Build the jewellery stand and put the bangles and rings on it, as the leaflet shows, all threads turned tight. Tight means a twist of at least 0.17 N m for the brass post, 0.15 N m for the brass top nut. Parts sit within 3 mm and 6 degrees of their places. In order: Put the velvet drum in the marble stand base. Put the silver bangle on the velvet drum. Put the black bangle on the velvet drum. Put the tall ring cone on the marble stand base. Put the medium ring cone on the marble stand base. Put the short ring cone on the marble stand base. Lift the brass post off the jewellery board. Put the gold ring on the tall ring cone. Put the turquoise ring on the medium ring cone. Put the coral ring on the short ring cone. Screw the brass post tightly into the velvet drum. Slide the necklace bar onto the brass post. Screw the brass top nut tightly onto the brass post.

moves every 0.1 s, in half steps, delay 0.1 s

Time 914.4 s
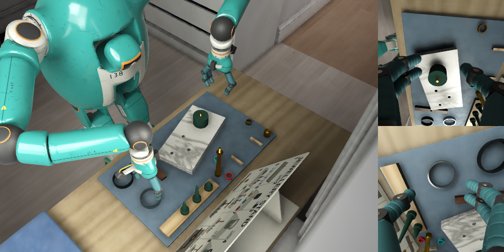C551 R463725377499600499434500575076t500450646i512543647m488543647e391656369 L525702469499600500573501432059t500539645i512462646m488462647e546633540

R499540499500482500500t500505500 L571438571
R500520500 L566442567e476460579
L562452562
L554472554
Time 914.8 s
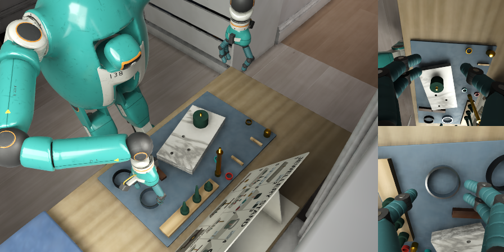C551 R463731377499600499428500569072t500455646i512543647m488543647e391659370 L540690484499600500573501431059t500539645i512462646m488462647e541625558

L544496543501500499500
L528514526
L510522510
L501516501
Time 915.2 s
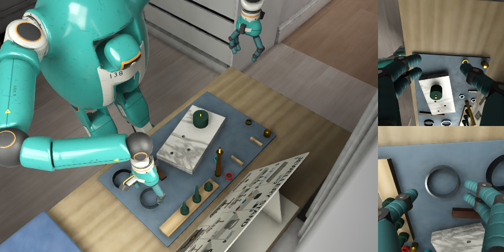C551 R463731377499600499428500569071t500455646i512543647m488543647e391659369 L546690490500600501573501431059t500539645i512462646m488462647e538624563

hold
hold
hold
R499512501
R498526504
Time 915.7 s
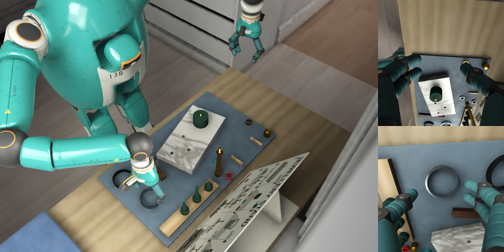C551 R463731377500600499428500570071t500455646i512543647m488543647e391659370 L546692490500600501573501431059t500539645i512462646m488462647e539625563

R498536504501500501500
R499536501
R499530501
R500520500
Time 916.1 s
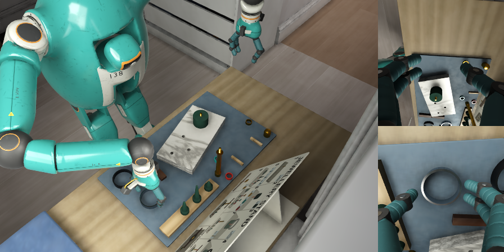C551 R462739378499600500428499569071t500455646i512543647m488543647e391663371 L546692490500600501573501431059t500539645i512462646m488462647e539625563

R500510500
hold
hold
hold
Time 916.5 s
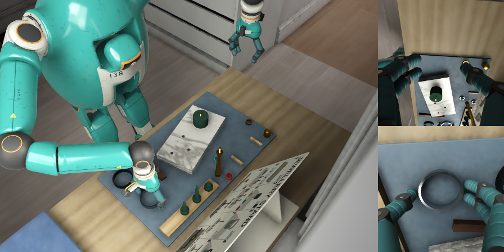C551 R462741378499600500428499569071t500455646i512543647m488543647e391664371 L546692490500600501573501431059t500539645i512462646m488462647e539625563

R500500500500498500500t500504500i500495500m500495500
hold
Rt500504500i500495500m500495500
Rt500504500i500495500m500495500
Rt500505499
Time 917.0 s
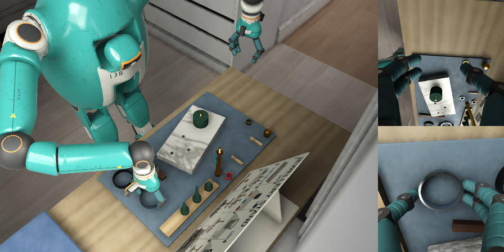C551 R462741378499600500427499569064t500458646i512539647m488539647e391664371 L546692490500600501573501431059t500539645i512462646m488462647e539625563

Rt500519497i500486498m500486498
R501498499t500531492i500477495m500477495
R500494500t500534489i500473493m500474493
R503478506t500534489i500472493m500473493
R508460514t500532491i500473494m500474494
R523448539t500529492i500475494m500476494
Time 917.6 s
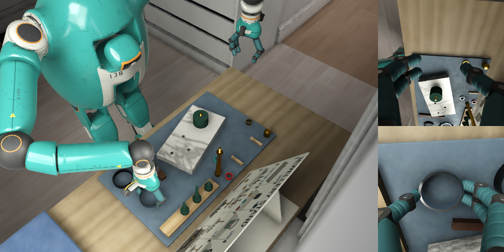C551 R463739378499600500427499569059t500462645i512538647m488537647e391663370 L546692490500600501573501431059t500539645i512462646m488462647e539625563

R537448564t500528493i500476495m500477495
R552454586t500526493i500477495m500478495
R559462599t500526494
R561468605i500478496m500479496
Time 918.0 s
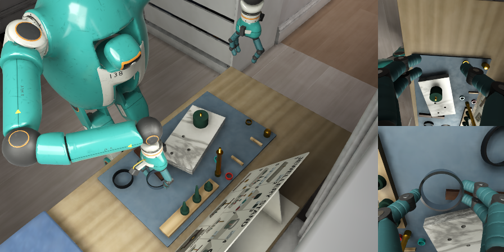C551 R472727394499600500428500569059t500461645i512538647m488537647e405661373 L546692490500600501573501431059t500539645i512462646m488462647e539625563

R560470606
R560468606e591492540
R560468603
R560468603
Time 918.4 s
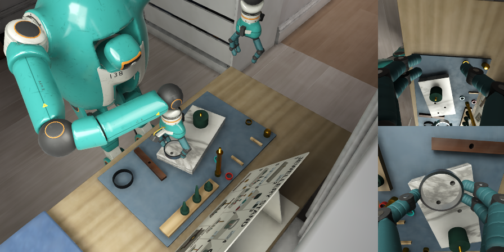C551 R486720417499600499428500569059t500461645i512538647m488537647e425660381 L546692490500600501573501431059t500539645i512462646m488462647e539625563

R560470603 L500502500
R560470600
R553478593
R545494579501500499500
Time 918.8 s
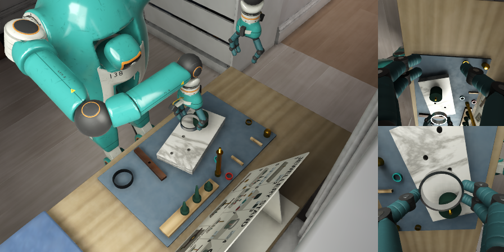C551 R499713439499600500428499569059t500461645i512538647m488537647e442657396 L546692490500600501573501431059t500539645i512462646m488462647e539625563

R534512562
R520524536
R510526513
R501518501
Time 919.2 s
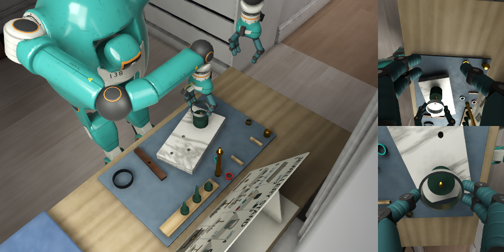C551 R506716450499600500428499569059t500461645i512538647m488537647e448660404 L546692490500600501573501431059t500539645i512462646m488462647e539625563

R500508500
hold
hold
hold
R499512499
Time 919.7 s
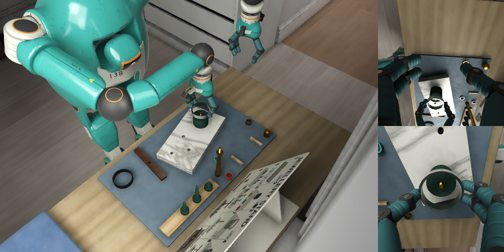C551 R506718450499600500428499569059t500461645i512538647m488537647e448660404 L546692490500600501573501431059t500539645i512462646m488462647e539625563

R499524499500500503500
R500530500
R500530500
R500532500
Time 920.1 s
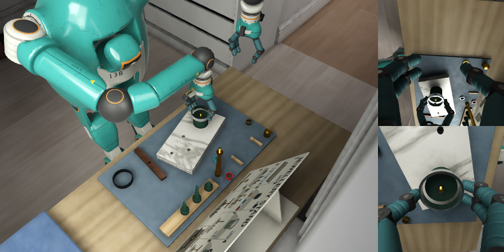C551 R506723450498600500428498569059t500461645i512538647m488537647e448663405 L546692490500600501573501431059t500539645i512462646m488462647e539625563

R500534500
R500532500
R500528500
R500522500
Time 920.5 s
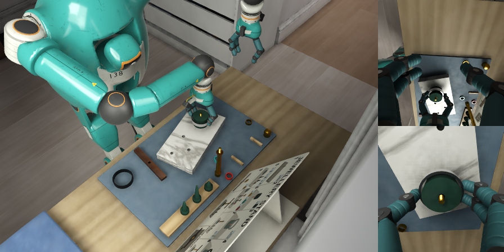C551 R506730450498600500428498569059t500461645i512538647m488537647e447666406 L546692490500600501573501431059t500539645i512462646m488462647e539625563

R500514500
R500508500
R500502500
hold
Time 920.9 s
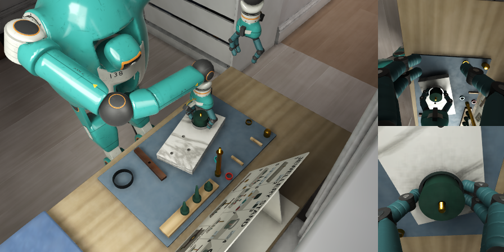C551 R506733450498600500428499569059t500461645i512538647m488537647e447668406 L546692490500600501573501431059t500539645i512462646m488462647e539625563

hold
Rt500513498i500489498m500489498
Rt500499500i500499500m500499500
Rt500499500i500501500m500501500
R500496500t500498500i500503500m500503500
R499476499t500498500i500504500m500504500
R493454493t500497500i500504500m500505500
R472442477e483468459
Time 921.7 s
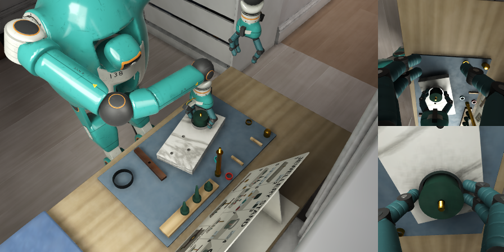C551 R505730450498600500428498569067t500458645i512541647m488541647e447666405 L546692490500600501573501431059t500539645i512462646m488462647e539625563

R447446456m500502500e462470437
R422466436
R408488424500500500500
R403502421
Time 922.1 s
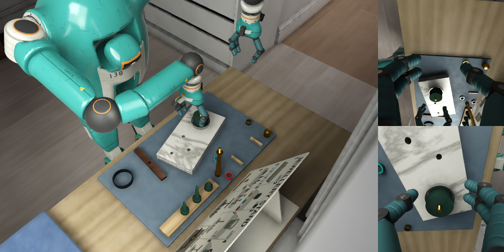C551 R495721441499600500428499569071t500456645i512543647m488543647e439662393 L546692490500600501573501431059t500539645i512462646m488462647e539625563

R401504420
R401506420
R401506420
R404504420500502500500
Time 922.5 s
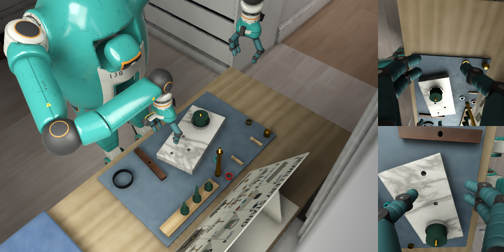C551 R473721424499600500428499569071t500456645i512543647m488543647e415661377 L546692490500600501573501431059t500539645i512462646m488462647e539625563

R404504420
R406508421
R413510429
R426522440
